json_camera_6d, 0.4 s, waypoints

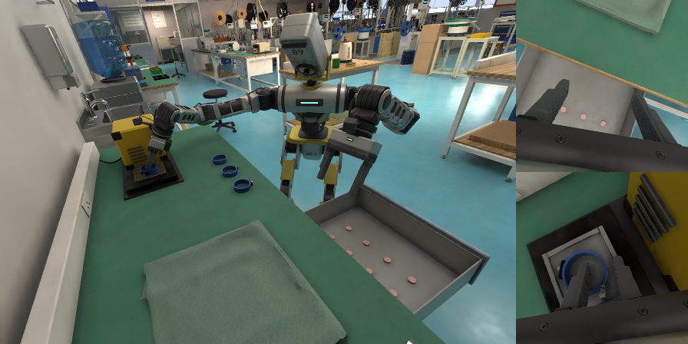R -404 -33 880, -47 81 35, -24 -50 84, 31. L 195 25 586, -33 92 22, -60 -38 71, 85. Camera 663, -8 -85 -52
{"right": {"position": [-0.404, -0.033, 0.880], "rotation": [-0.848, -0.314, -0.427, -0.237, -0.495, 0.836], "gripper": 0.031}, "left": {"position": [0.195, 0.025, 0.586], "rotation": [-0.733, -0.104, -0.672, -0.596, -0.378, 0.708], "gripper": 0.085}}

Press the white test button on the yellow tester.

{"right": {"position": [-0.384, -0.059, 0.870], "rotation": [-0.840, -0.317, -0.440, -0.253, -0.489, 0.835], "gripper": 0.031}, "left": {"position": [0.195, 0.025, 0.586], "rotation": [-0.734, -0.103, -0.671, -0.595, -0.379, 0.709], "gripper": 0.085}}
